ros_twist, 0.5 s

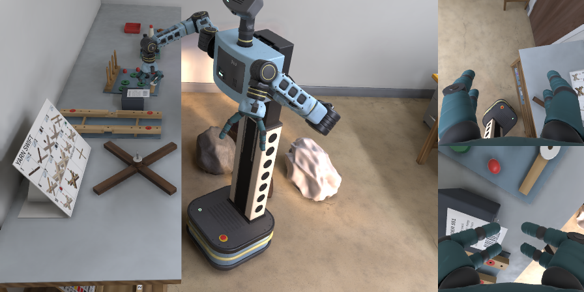R 251 -502 101, 1 1 -100, -100 7 -1, 27, tips 19 -22 109, 19 21 109, -19 22 109, -19 -22 110. L 402 470 436, 42 24 -88, 73 -67 16, 112, tips 19 66 131, 19 -66 131, -19 -66 131, -19 66 131. Base. Camera 1076 1237 1196, -48 -63 -61, -83 56 7

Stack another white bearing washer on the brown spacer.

right_twist: {linear: {x: -0.119, y: -0.191, z: -0.043}, angular: {x: 0.00, y: 0.00, z: -0.37}}
right_gripper: {position: 0.027}
right_thumb: {thumb_x: 0.000, thumb_y: 0.000, thumb_z: 0.000}
right_index: {index_x: 0.000, index_y: 0.000, index_z: 0.000}
right_middle: {middle_x: 0.000, middle_y: 0.000, middle_z: 0.000}
right_ring: {ring_x: 0.000, ring_y: 0.000, ring_z: 0.000}
left_twist: {linear: {x: -0.001, y: -0.001, z: 0.000}, angular: {x: 0.00, y: 0.00, z: 0.00}}
left_gripper: {position: 0.112}
left_thumb: {thumb_x: 0.000, thumb_y: 0.000, thumb_z: 0.000}
left_index: {index_x: 0.000, index_y: 0.000, index_z: 0.000}
left_middle: {middle_x: 0.000, middle_y: 0.000, middle_z: 0.000}
left_ring: {ring_x: 0.000, ring_y: 0.000, ring_z: 0.000}
cmd_vel: {linear: {x: 0.000, y: 0.000}, angular: {z: 0.000}}
